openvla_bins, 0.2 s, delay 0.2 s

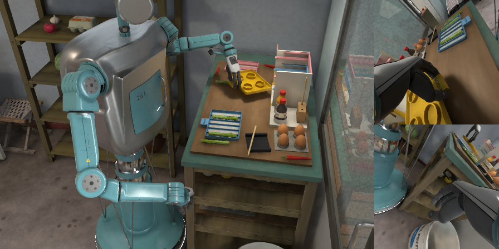R -8 329 1500, 3 80 59, 42 -55 72, 19, tips 15 30 124, 24 64 125, 6 64 126. L 232 -206 1924, 9 79 61, -35 -54 76, 42, tips 15 -18 124, 23 -75 125, 6 -75 126. Base. Camera 1836, -3 -81 -59

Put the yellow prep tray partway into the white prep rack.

128 128 128 128 128 128 51 128 128 128 128 128 128 128 128 128 132 131 130 129 161 151 73 128 128 128 128 128 128 128 128 128 128 128 128
